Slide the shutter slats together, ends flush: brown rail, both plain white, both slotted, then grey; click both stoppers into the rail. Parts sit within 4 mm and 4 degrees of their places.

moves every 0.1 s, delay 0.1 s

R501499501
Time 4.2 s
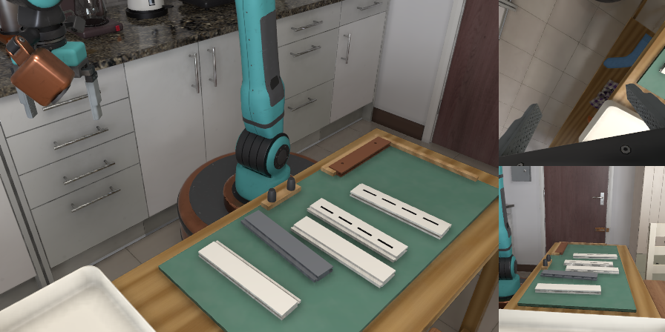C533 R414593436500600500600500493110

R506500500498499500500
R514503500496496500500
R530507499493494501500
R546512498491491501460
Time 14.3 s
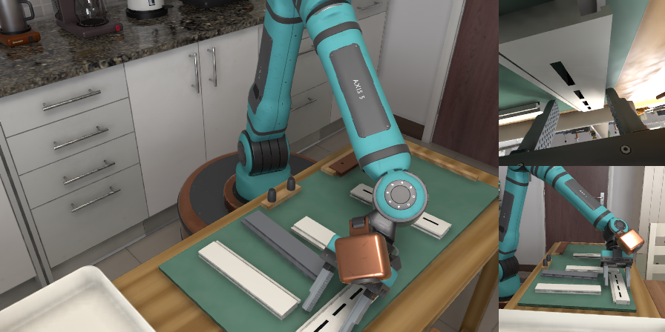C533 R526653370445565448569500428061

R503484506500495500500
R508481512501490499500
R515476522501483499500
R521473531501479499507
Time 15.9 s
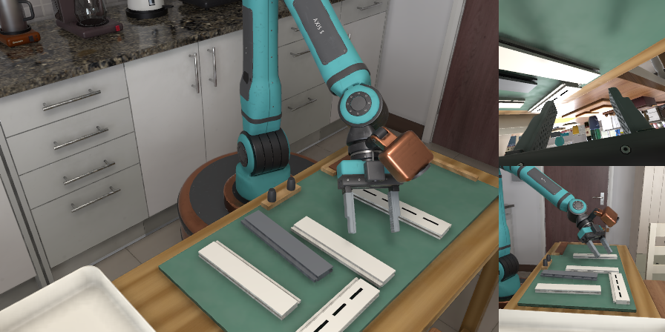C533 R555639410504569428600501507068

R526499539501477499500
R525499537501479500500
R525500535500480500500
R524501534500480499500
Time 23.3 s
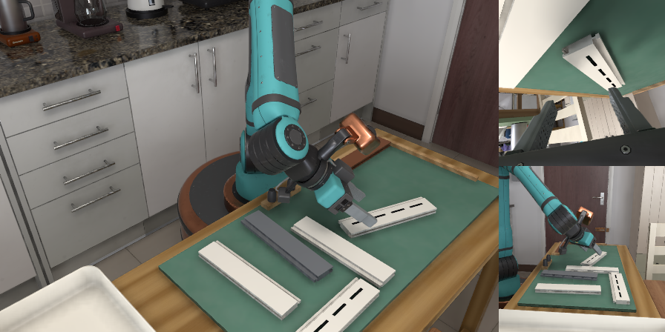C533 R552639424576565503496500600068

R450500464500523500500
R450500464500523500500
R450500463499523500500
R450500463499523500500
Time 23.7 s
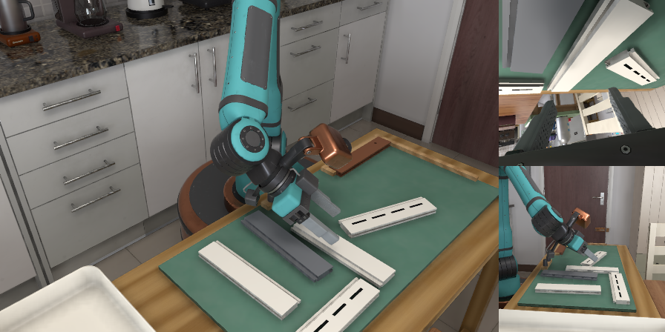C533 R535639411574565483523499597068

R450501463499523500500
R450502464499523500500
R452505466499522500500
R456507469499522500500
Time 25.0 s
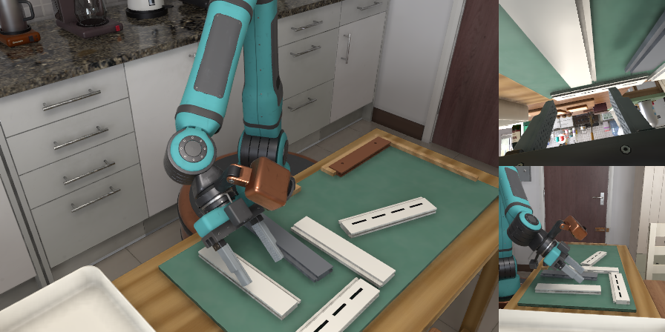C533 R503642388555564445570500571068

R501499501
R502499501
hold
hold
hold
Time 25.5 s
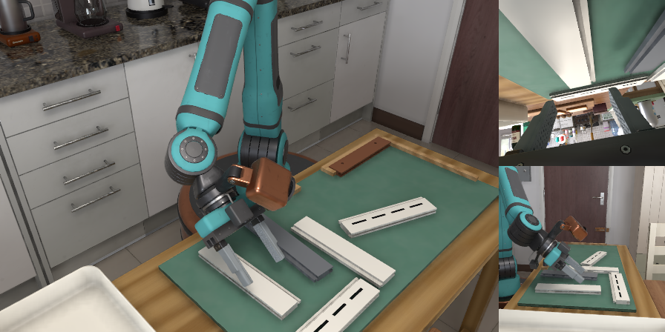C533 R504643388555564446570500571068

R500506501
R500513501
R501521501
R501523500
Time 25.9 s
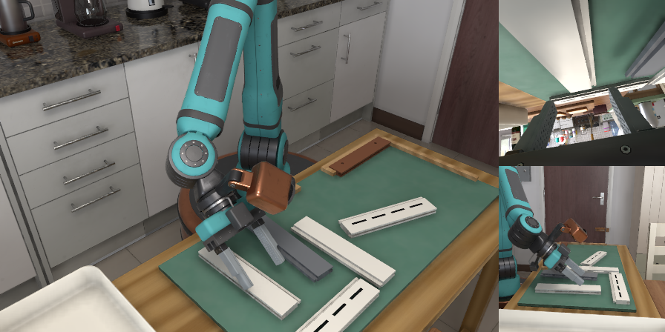C533 R504646388555564446570500571068

R501520501
R500515501
R500508501
hold
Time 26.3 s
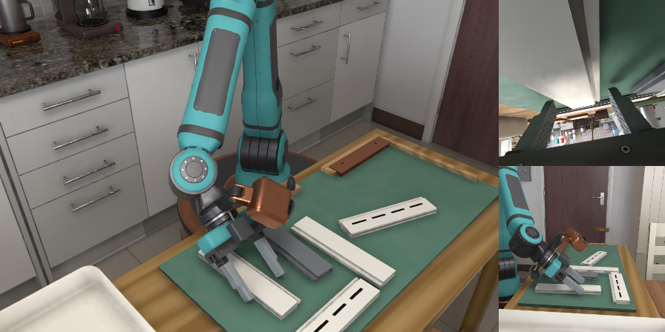C533 R504652388555563446570500571068

hold
hold
R500499501500500500474
hold
hold
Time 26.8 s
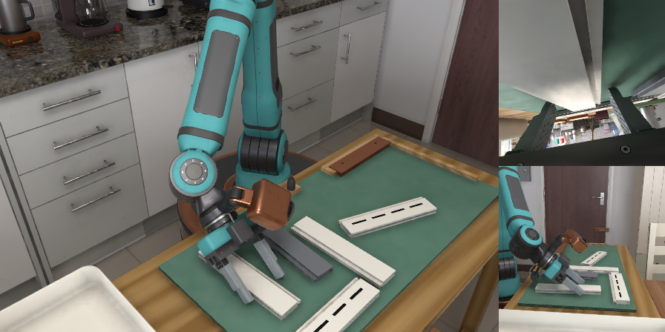C533 R504653388555564446570500571055

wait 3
R501497501
R501492501
R504486506500496500500
R508481515500488500500
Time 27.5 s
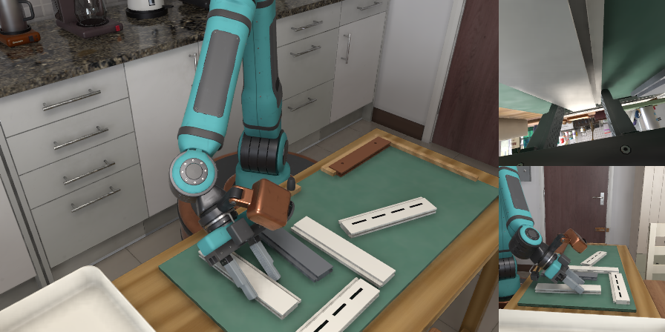C533 R504653388555563446570500571048

R514481526500481500500
R519485536500477500500
R523491542500476500500
R524495545500475500500
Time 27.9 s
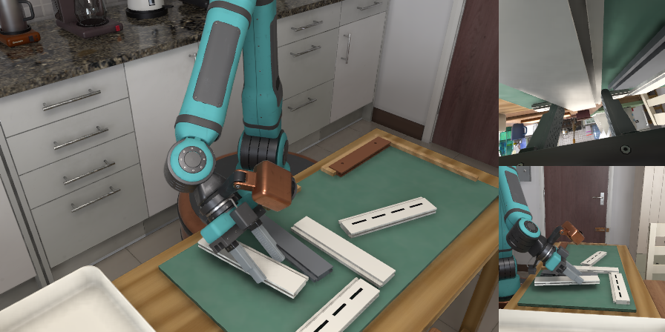C533 R508647395563563456557500582048

R525498546501475500500
R525498546501474500500
R525499546501474500500
R524499546500474500500
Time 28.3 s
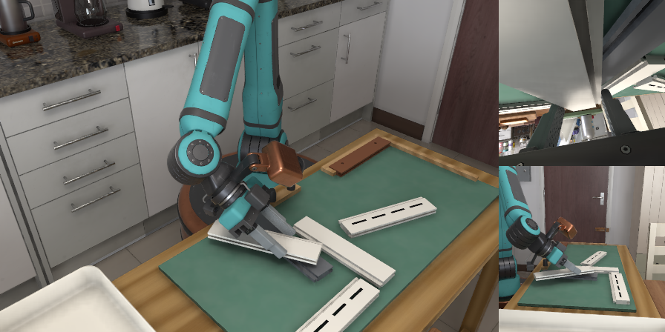C533 R516646410573564476531501595048

R524500546501475500500
R524499546501475500500
R524499546501474500500
R523498545500474500500
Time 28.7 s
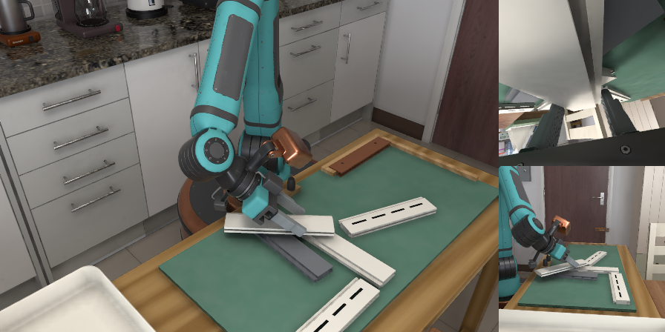C533 R524646425577564498502500600048

R523499545500474500500
R523499546500475500500
R524499546501475500500
R524499546501475500500
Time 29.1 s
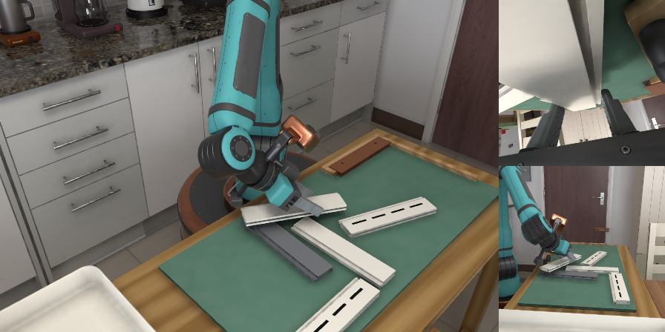C533 R532646440574564521472501596048

R522502544501474500500
R520506540500474500500
R516511533500477500500
R511514523500482500500
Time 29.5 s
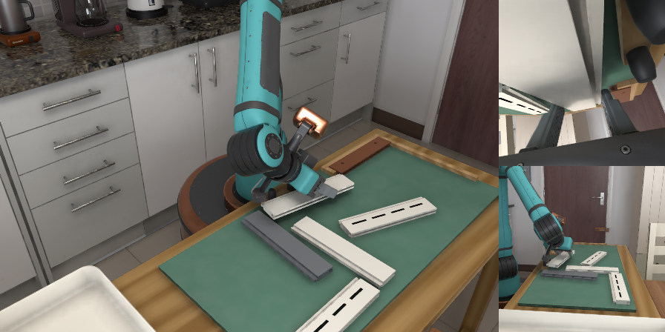C533 R539647455564564542445500584048

R506514513500488500500
R502511506
R500506502
R500502501
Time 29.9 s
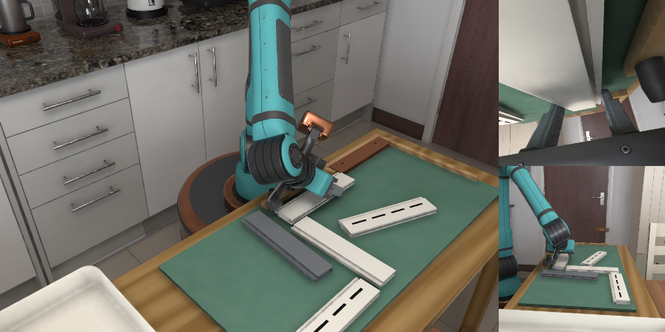C533 R542652461556564553432500573048

R500500501500500500500
hold
hold
hold
hold
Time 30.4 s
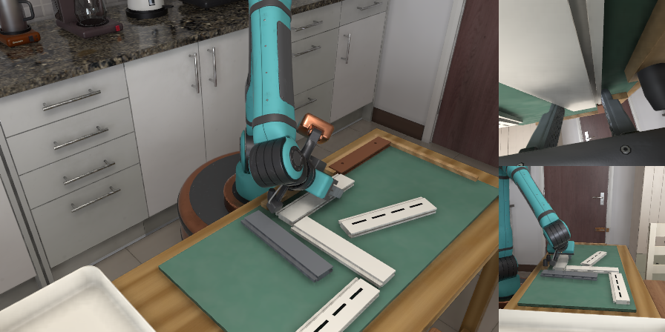C533 R542653461556564553431500573048

hold
R499498500
hold
hold
R499499501
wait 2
R501499501
R503500502500499500500
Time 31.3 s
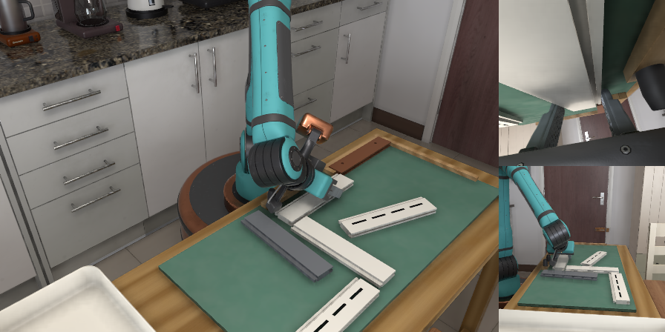C533 R542653461556564553431500573048

R505501503
R505501505
R505500505
R504499506
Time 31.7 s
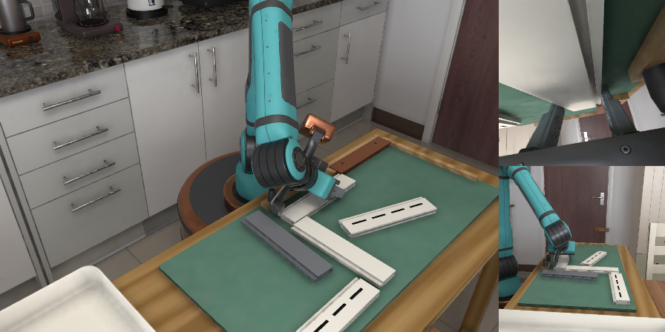C533 R544653462556564553431500572048

R499499499
R497499498
hold
hold
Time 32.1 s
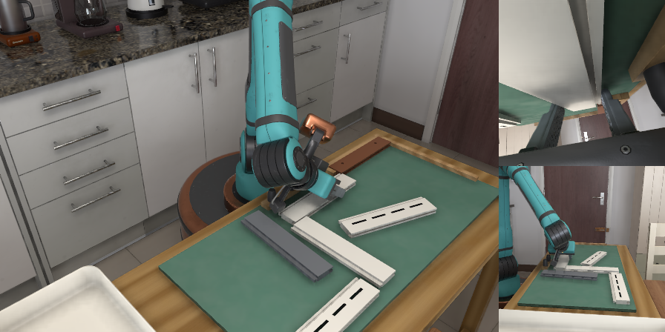C533 R544653462556563553431500572048

hold
hold
R498498499
R497498498
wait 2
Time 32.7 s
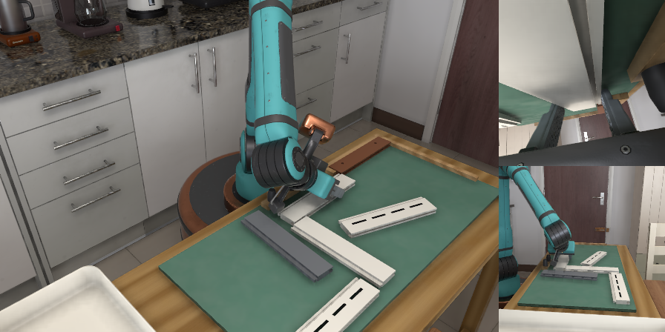C533 R543653462556564553431500572048

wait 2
R500499501500499500500
hold
R501499502
R503499503
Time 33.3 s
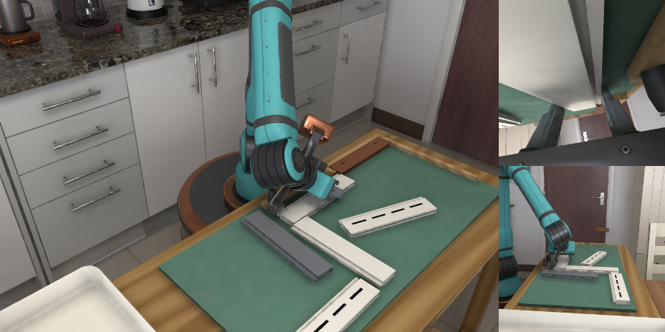C533 R543653461555563554430500572048

R504498504
R504498504
R504499505
R503499505
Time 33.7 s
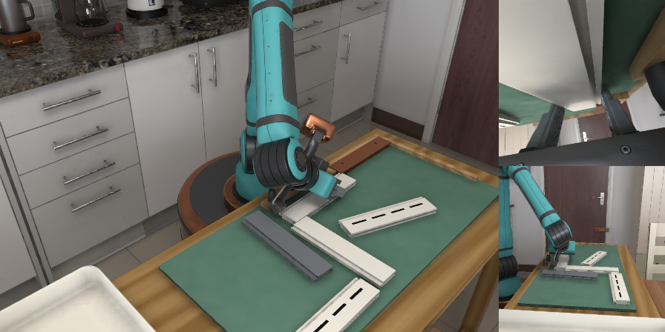C533 R544653462555563554430500572048

hold
R501498502
hold
hold
R505499505
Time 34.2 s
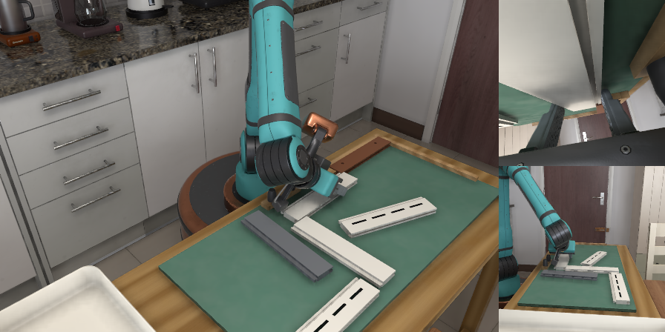C533 R545653463555563554430500572048

R509498509
R512498512
R511498511500500500514
R507499507
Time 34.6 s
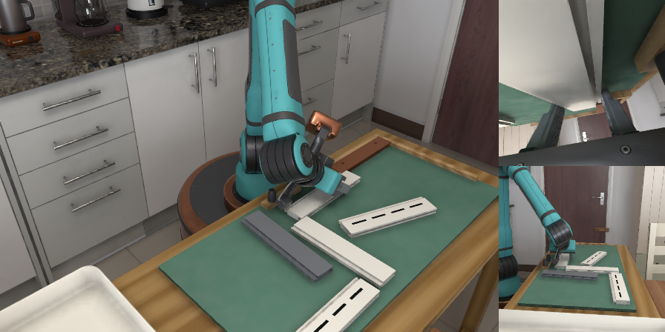C533 R548653466555564554430500572048

R503500504
hold
R499499501
R497493499499500501500
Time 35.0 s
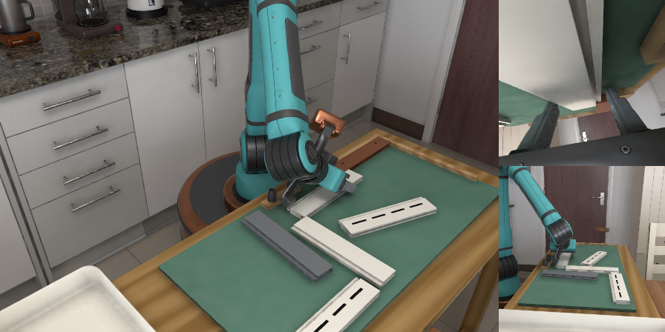C533 R549653467555563554430500572062

R493488495498500502500
R482485484495500505500
R471486473492500508500
R462490462489500511500
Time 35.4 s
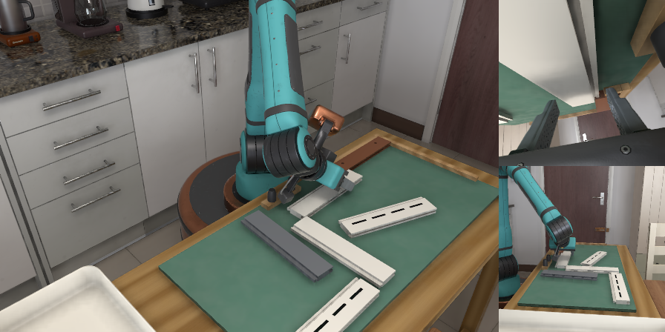C533 R547650465554566553430500572062

R458495457488500512460
R455499455488500513460
R454501455487500513460
R458501460487500514480
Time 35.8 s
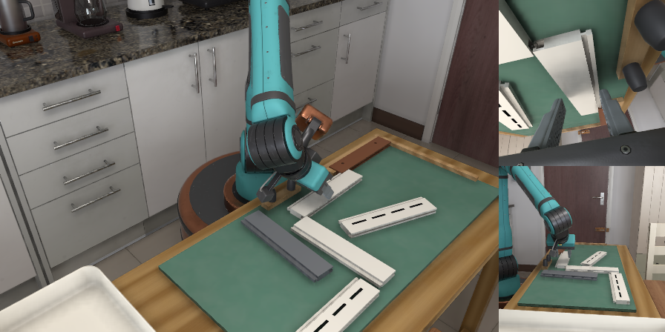C533 R534648451544578543430500572034

R464502466487500514500
R474507476489500512500
R482512483491500509500
R492514493
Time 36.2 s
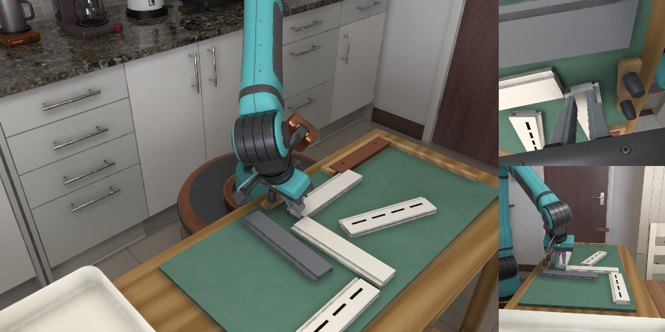C533 R521649439532590531430500572014

R500512500497500503500
R508506508
R514502514
R523499523
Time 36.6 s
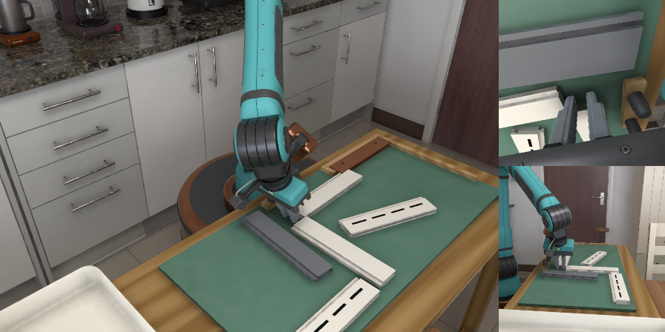C533 R519653437527592527430500572014

R531499531
R539499538
R543499542
R544499543
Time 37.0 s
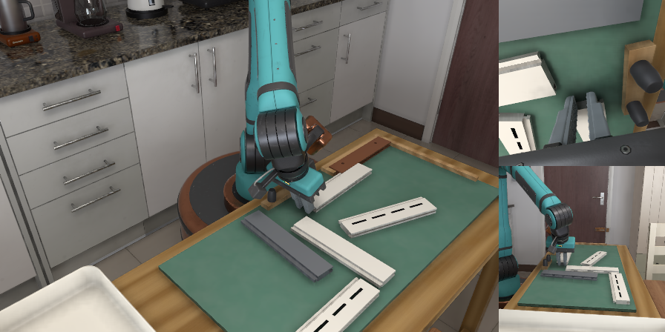C533 R529654447527593527430500572014

R544499543
R541499541
R537499537
R529499529
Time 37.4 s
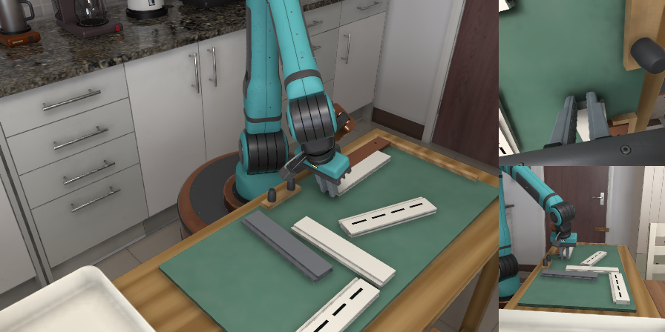C533 R544654461527593527430499572014

R522499522
R514499514
R509498508
R504498504
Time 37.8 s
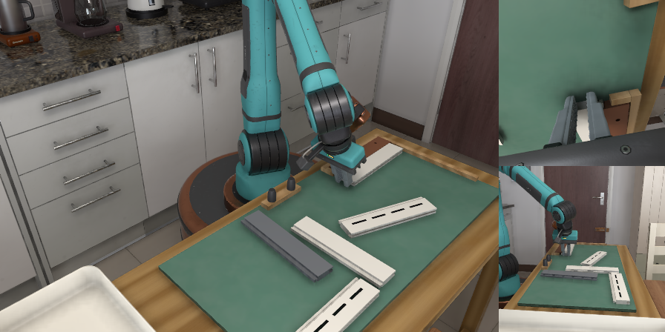C533 R553654470527593527430500572014

hold
hold
hold
R497496499
R495491495501500499500
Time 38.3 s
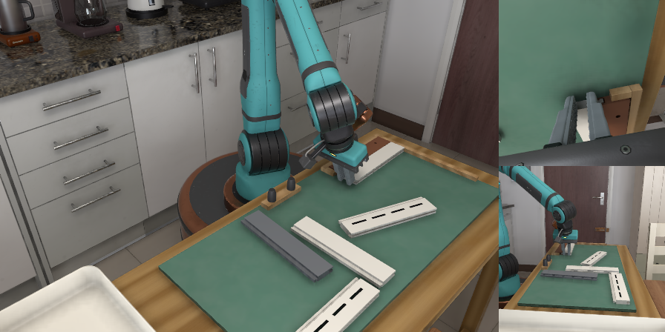C533 R554653470527592527430500572014

R499484489503503497500
R506478483505507494500
R517474472508511491500
R524473462509513488540
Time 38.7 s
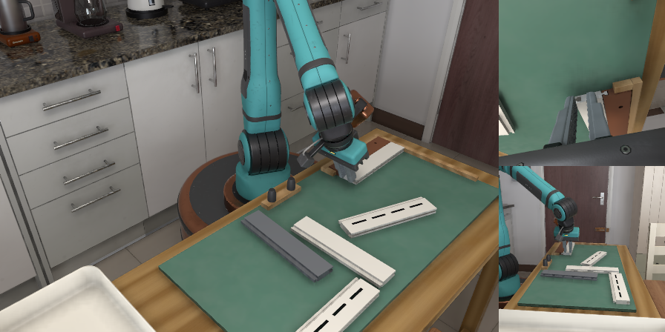C533 R554648466532590529434500575014

R529479453510514486540
R530487451510515485540
R529495452509515484528
R527500456508515484500
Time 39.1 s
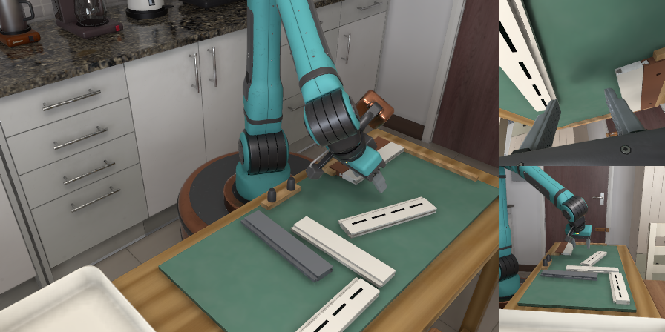C533 R564642451551580532447499585067

R521502466507513485500
R515502477505511487500
R507500488503507491500
R503499495501504496500
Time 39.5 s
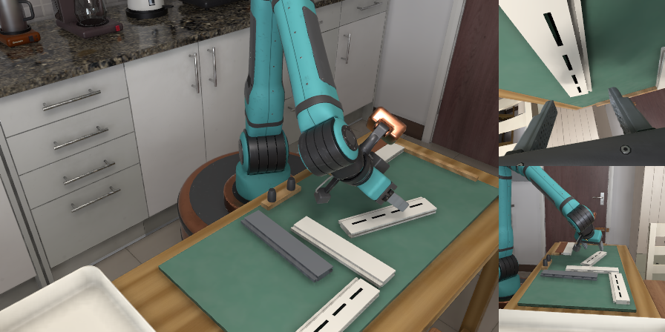C533 R571642439568567530460499592068

hold
hold
hold
R499507501
R499514501
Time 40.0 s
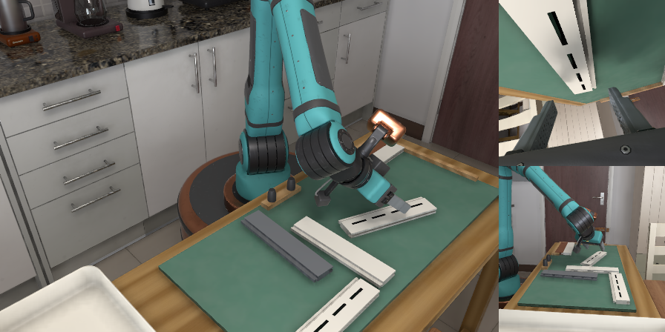C533 R571642438570566529462500593068

R500521501
R500523501
R500520501
R499516501
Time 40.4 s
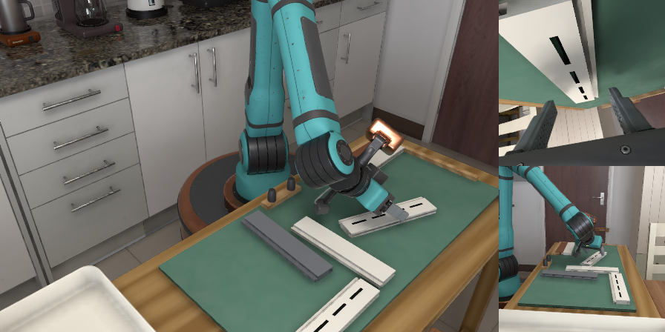C533 R571648438570566529462500593068

R499508501
R499504501
R500500501
hold
